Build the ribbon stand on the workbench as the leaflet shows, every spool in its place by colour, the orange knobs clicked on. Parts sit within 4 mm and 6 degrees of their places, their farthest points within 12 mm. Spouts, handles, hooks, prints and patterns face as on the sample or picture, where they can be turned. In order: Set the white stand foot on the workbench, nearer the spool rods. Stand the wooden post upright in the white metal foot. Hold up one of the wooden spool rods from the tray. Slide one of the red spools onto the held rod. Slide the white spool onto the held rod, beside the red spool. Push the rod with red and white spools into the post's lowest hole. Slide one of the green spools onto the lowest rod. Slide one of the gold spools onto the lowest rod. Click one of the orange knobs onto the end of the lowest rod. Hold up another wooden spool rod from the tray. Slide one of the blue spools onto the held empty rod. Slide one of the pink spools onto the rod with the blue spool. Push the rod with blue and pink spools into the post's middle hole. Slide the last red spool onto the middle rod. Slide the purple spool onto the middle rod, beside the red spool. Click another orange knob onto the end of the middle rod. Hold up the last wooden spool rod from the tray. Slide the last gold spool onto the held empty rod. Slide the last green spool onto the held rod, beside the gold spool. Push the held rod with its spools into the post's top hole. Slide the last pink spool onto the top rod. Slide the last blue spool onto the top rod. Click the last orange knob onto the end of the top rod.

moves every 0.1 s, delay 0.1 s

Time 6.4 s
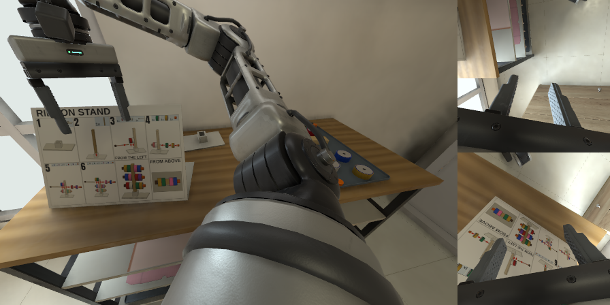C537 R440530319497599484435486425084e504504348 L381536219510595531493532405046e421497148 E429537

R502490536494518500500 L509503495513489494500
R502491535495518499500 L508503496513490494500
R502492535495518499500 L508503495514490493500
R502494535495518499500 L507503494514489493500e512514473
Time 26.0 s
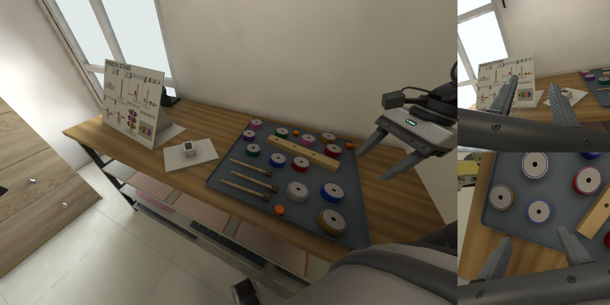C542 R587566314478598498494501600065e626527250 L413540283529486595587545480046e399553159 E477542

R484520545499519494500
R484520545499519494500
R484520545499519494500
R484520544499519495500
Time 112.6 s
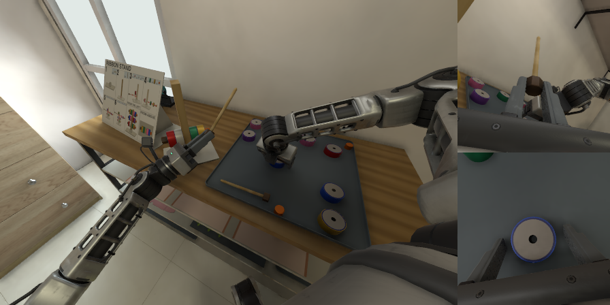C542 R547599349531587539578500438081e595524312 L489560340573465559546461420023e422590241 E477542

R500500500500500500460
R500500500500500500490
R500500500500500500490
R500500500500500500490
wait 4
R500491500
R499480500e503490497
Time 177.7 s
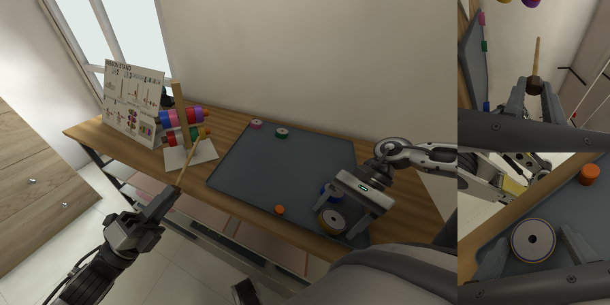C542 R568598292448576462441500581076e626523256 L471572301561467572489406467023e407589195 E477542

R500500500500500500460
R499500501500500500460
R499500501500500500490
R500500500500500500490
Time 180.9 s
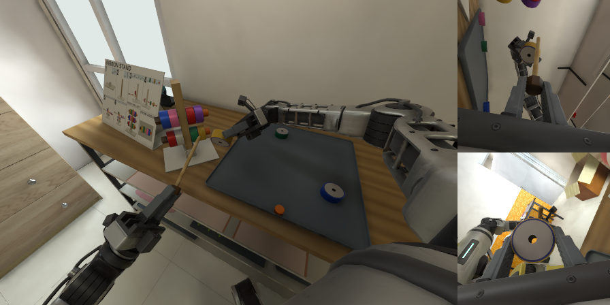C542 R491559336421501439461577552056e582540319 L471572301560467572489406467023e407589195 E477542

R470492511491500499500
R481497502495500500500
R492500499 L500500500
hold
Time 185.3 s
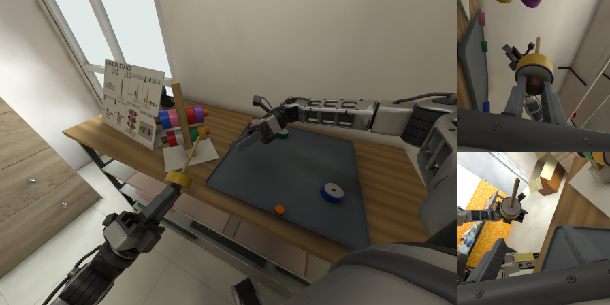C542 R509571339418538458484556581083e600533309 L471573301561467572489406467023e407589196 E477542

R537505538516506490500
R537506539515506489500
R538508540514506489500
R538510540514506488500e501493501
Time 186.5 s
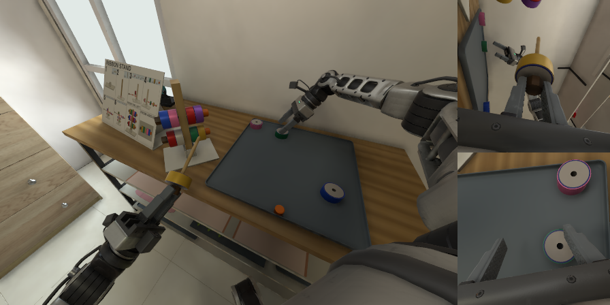C542 R557586387446584509524505597083e597529311 L471573301561467572489406467023e407589195 E477542

R513509514503503495500
R504503505
R500500501
hold
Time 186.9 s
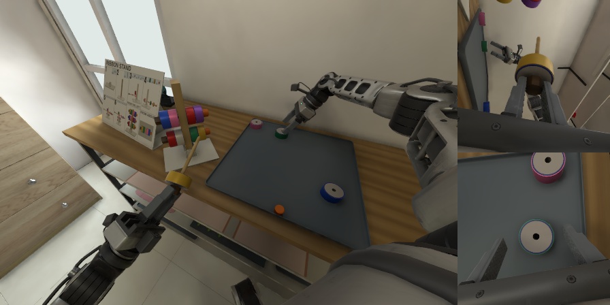C542 R562589392452587514528500596083e594530314 L471573301561467572489406467023e407589195 E477542

R500501500
R499505500
R499511501
R498516501
R498518501
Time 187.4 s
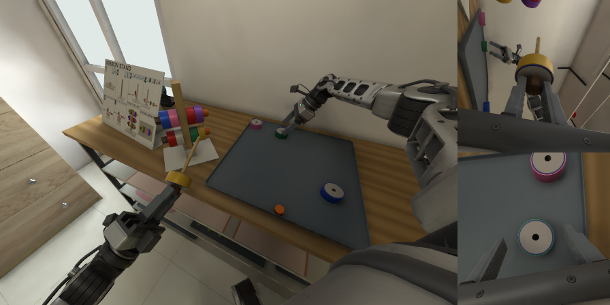C542 R562591393452587514528500596083e593531314 L471573301561467572489406467023e407589196 E477542

R498516501
R498513500
R499507500
hold
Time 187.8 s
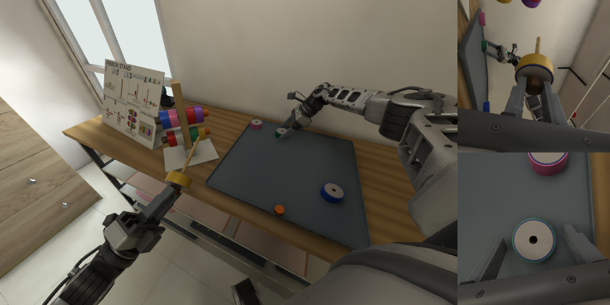C542 R561598393452587514528500596083e591534315 L471573301561467572489406467023e407589195 E477542

hold
R500500500500500499460
R500500500500500499460
R500500500500500500460
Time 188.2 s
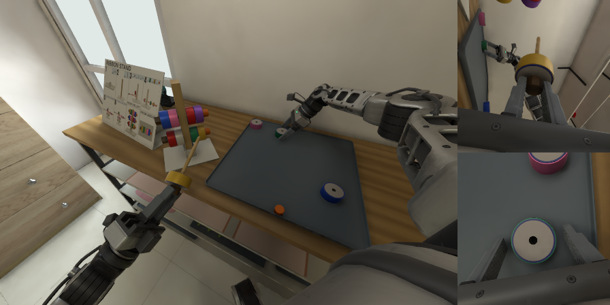C542 R561598393452587514528500596068e591535315 L471573301561467572489406467023e407589195 E477542

R500500500500500500490
R500500500500500500490
R500500500500500500490
hold
hold
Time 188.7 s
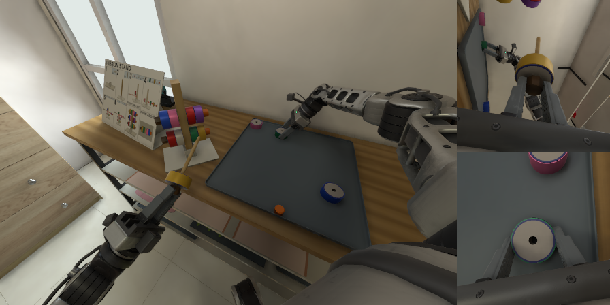C542 R561598393452587514528500596055e591535315 L471573301561467572489406467023e407589195 E477542

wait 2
R500490500
R498480499
R492474494497500502500
R483474488493500503500
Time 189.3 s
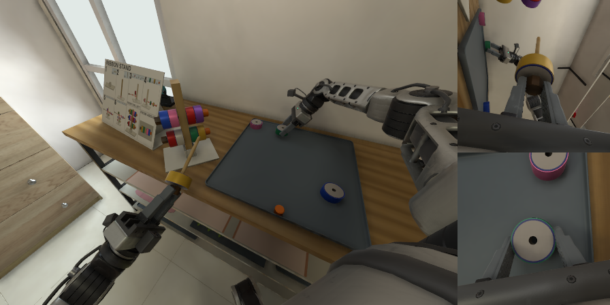C542 R560592392452587512528502596055e593532314 L471573301561467572489406467023e407589196 E477542

R471477482488499504500
R463481475484498506500
R458483472482498507500e491493506 Le499500500
R457483471482499507500
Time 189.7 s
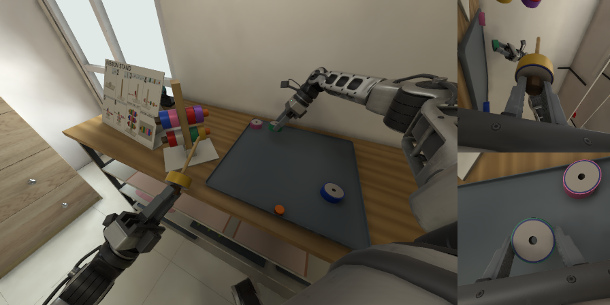C542 R545583382445583493525524594055e590528316 L471573301561467572489406467023e407589195 E477542

R456483471482499507500
R456484471482498507500
R457484471482498507500
R457483471482499507500
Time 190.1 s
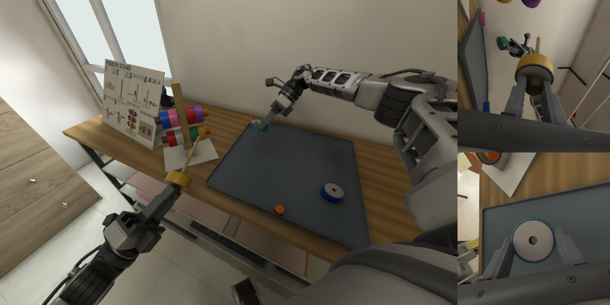C542 R529577371438574474521547586055e587528318 L471573301561467572489406467023e406589196 E477542

R457483472482499507500
R457482472482498508500e487501507
R457482473482498508500
R457482473483499507500
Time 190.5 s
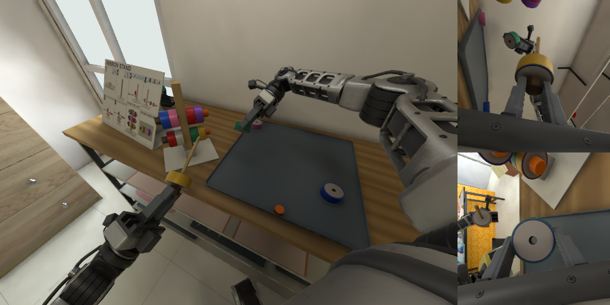C542 R510569359432557455513570570055e582529320 L471573301561467572489406467023e407589196 E477542

R458482473483499507500
R458481473482499507500
R460483473483499506500
R463486474485499506500
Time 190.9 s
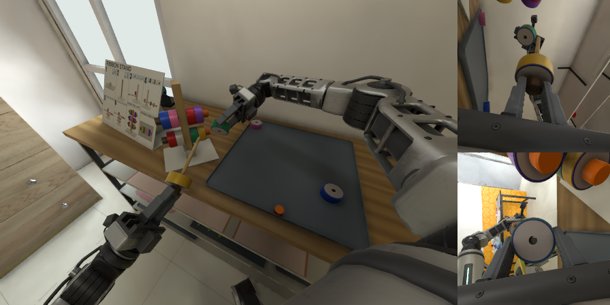C542 R490561346428534440503588547055e574533323 L471573301561467572489406467023e407589195 E477542

R473491479489499505500e493504501
R483496484494500503500
R493498491498500501500
R498500497499500500500
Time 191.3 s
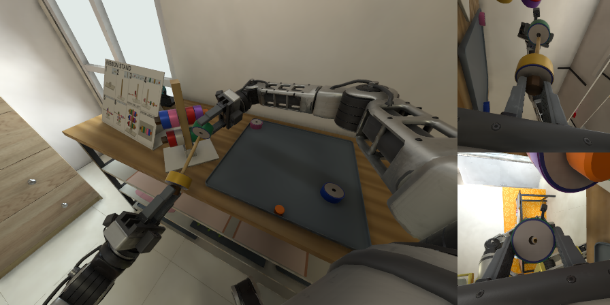C542 R481558339427524436498593537055e572534323 L471573301561467572489406467023e407589196 E477542

hold
hold
hold
hold
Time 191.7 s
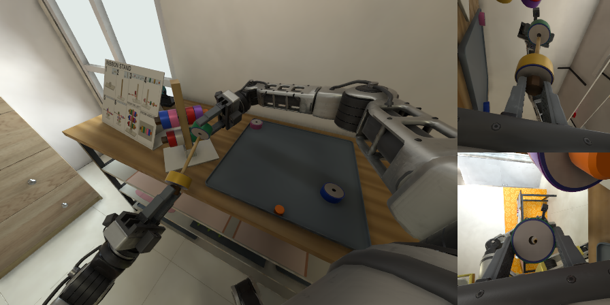C542 R481558339427524436499593536055e572534323 L471573301561467572489406467023e407589196 E477542

R500501498
R500502494
R499503490501500500500
R497505487
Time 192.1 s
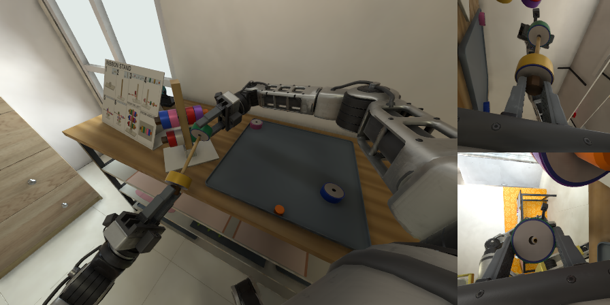C542 R481559337427524436499593537055e573534323 L471573301561467572489406467023e407589196 E477542

R494507481
R492510475
R490512471
R490512469
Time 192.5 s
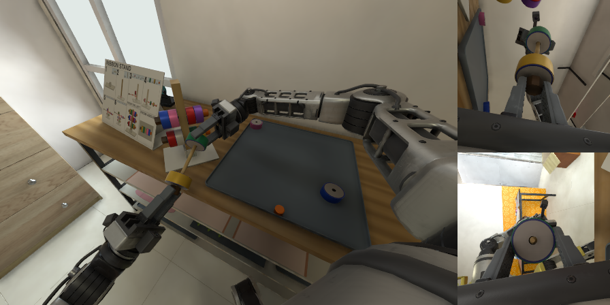C542 R478563326427525436499593537055e576536322 L471573301561467572489406467023e407589196 E477542

R490512469
R490512469
R491510473
R493508480
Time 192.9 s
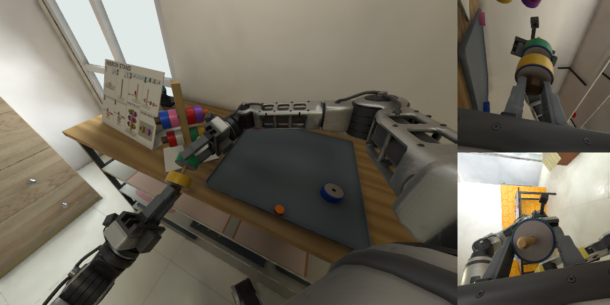C542 R474567315427525436499593537055e578538321 L471573301561467572489406467023e407589196 E477542

R497504489
R499501496
Re499496501
hold
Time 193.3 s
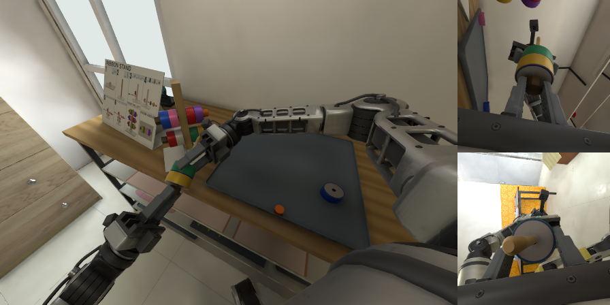C542 R473569311427525436499593537055e578539321 L471573301561467572489406467023e407589196 E477542

hold
R500500501500500500516
hold
R500500500
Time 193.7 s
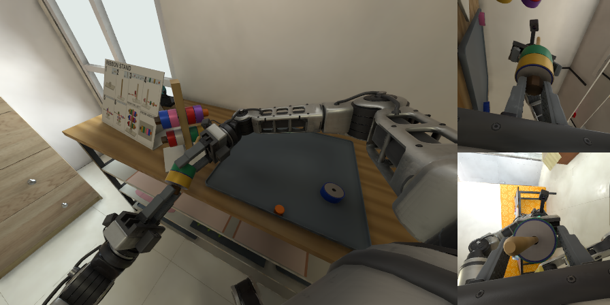C542 R473569311427525436499593537071e578538321 L471573301561467572489406467023e406589196 E477542

hold
R502500501
R512498506
R523496512501501500500
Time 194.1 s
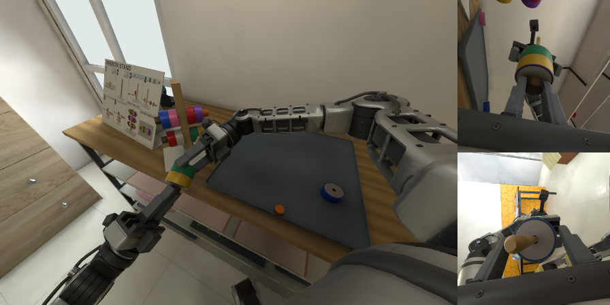C542 R473569311427525436499593537071e578538321 L471573301561467572489406467023e407589196 E477542

R531495522503502499500
R534496530506503497504
R532498539510505495500
R528500544514507493500 L499499500501500501500
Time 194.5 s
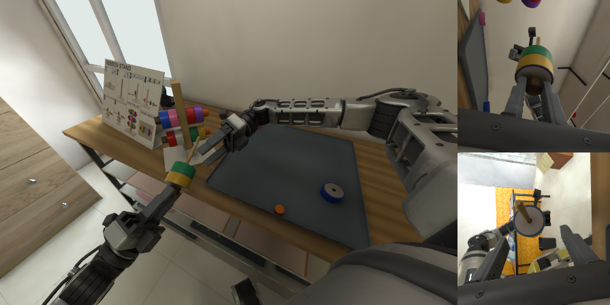C542 R487567322425531441503590543075e586535318 L471573301561467572489406467023e406588196 E477542

R526502547516507492500 L495497504503501504500
R525504548516508492500e506486498 L491493509506502508500
R525506549516508492500e503486498 L487490513509502512500
R525506549517508493500 L484488514510503514500
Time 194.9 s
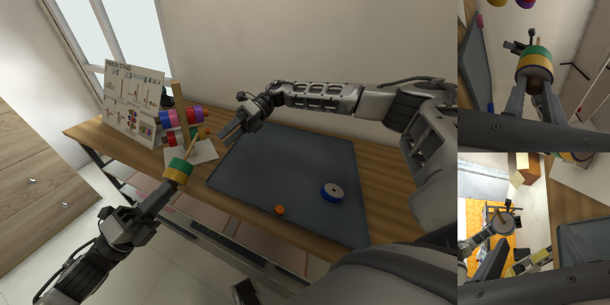C542 R498568342424551459518577561075e591530315 L468571303565468569496408461023e403587198 E477542

R526508549516508492500 L483488515511503515500
R526510549516508492500 L483487516511503515500
R526512549516508492500 L483488516511503515500
R526512549517508492500 L482488516511503516500
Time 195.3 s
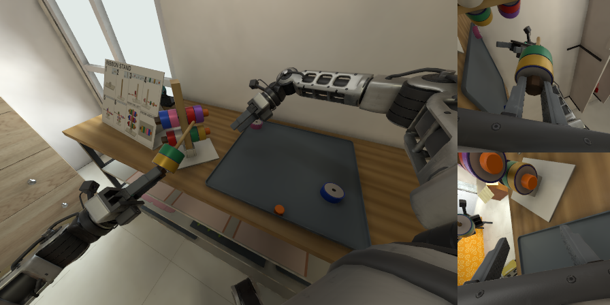C542 R509572363428567482534557575075e591527315 L461565310574473561513417447023e395579208 E477542

R526513550517508492500 L482488516511503516500
R527515550516508493500 L482488516511503515500
R527517549516508493500 L482488516511503515500
R527518549517508492500 L482488517511503515500
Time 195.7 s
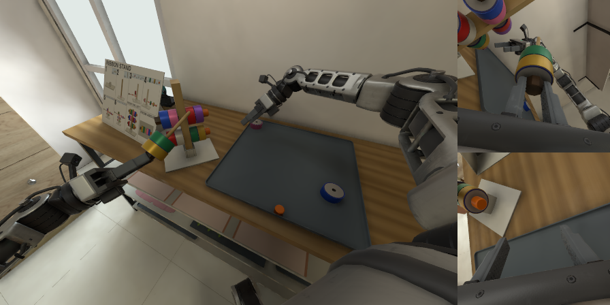C542 R521578385435576507548534581075e589527316 L453560317582482554529432433023e389571216 E477542

R527519549517508492500 L482488516511503515500
R526520548516508493500 L482488516511503516500
R522518541513507494500 L482488517511503516500
R518515532510506495500 L482489517511503515500
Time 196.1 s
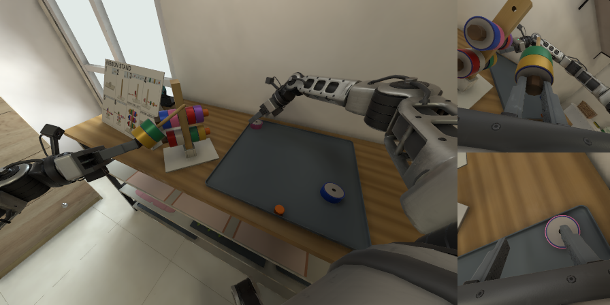C542 R533587407447578534560506580075e582532320 L444555325588495547540454420023e386563227 E477542

R510509518506503497500 L482489516511503515500
R503503506503501499500 L481488517511503515500
L481488517511503515500
L481489517511503515500
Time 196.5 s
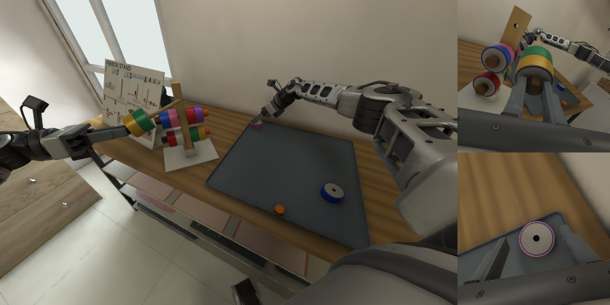C542 R536589412450577540562500578075e580533321 L437550331590506543543475413023e386558234 E477542

L481489517511503516500
L481489517511503516500
L481489517511503515500
L481489517511503515500
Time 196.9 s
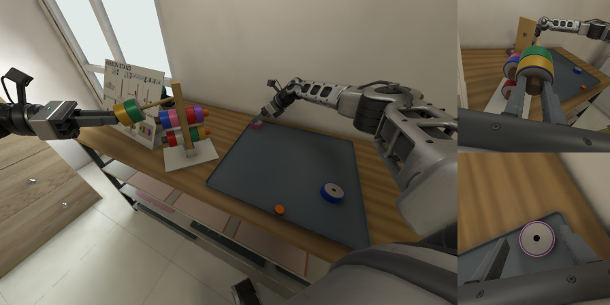C542 R536589411450577540563500578075e580533321 L428545339589522541541503409023e388548247 E477542

L483489517510502514500
L487490516509502513500
L494493513507502510500
L501496510504501506500
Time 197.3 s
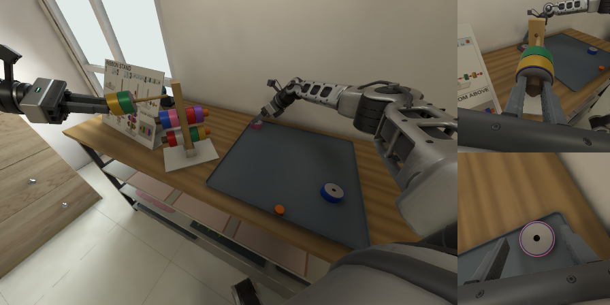C542 R536589411450577540563500578075e580533320 L422541346585533541535522409023e392540255 E477542

L503498505502500502500
hold
hold
hold
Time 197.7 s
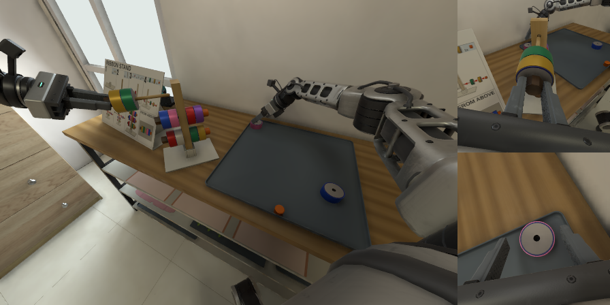C542 R536589411450577540563500578075e580533321 L423541347584534542535524409023e393539256 E477542

R500505501 L502500501
R499511501 L505500501
R498515502 L509501503
R498517502 L512501504
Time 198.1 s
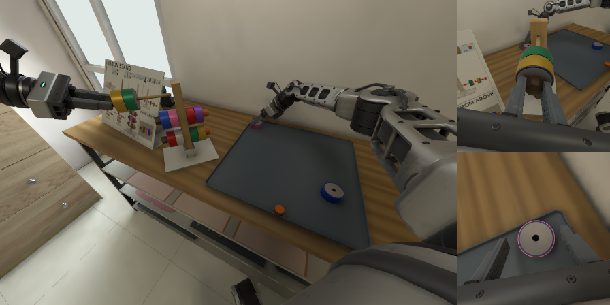C542 R535593412450577540562500578075e579536321 L425541347584534542535524409023e393539256 E477542

R498516503 L517500506
R498513502500500500460 L521500508
R499507501500500500460 L524500509
R500503500500500500460 L526500510
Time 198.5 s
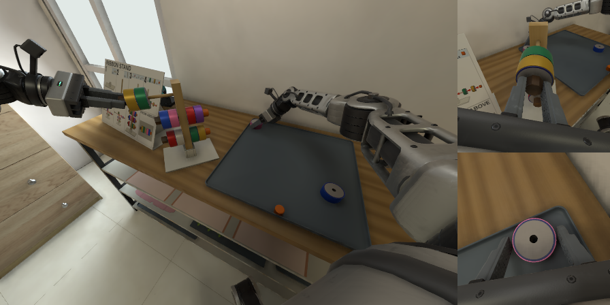C542 R535598413450577540563500578056e576539322 L432541350584534542535524409023e395540258 E477542

R501501500500500500490 L526500510
R501501500500500500490 L526500510
R501501500500500500490 L522500509
L517500507
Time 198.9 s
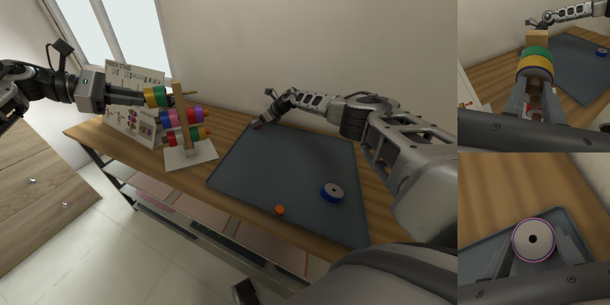C542 R535598413450577540562500578055e576539322 L444541355584534542535524409023e399540262 E477542

L509500504
hold
hold
hold
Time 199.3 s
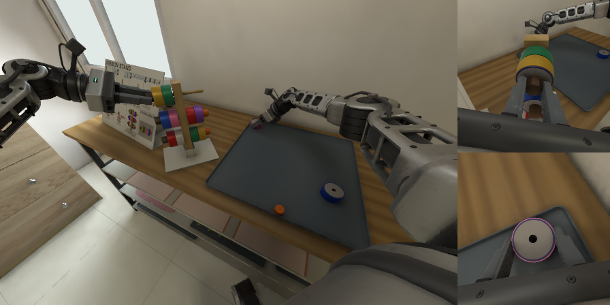C542 R535598413450577540562500578055e576539322 L446541356584534542535524409023e400540263 E477542

hold
R500491500
R500481500499501500500e505485499
R497471498497502501500
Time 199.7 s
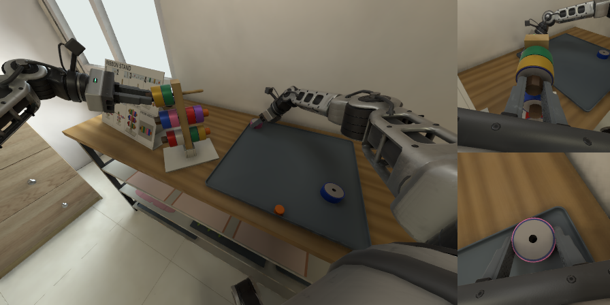C542 R535595413450577540563500578055e576538322 L446541356584534542535524409023e400540263 E477542

R494469494495504503500
R489471490491506506500
R486474487488508508500
R485476486486510508500
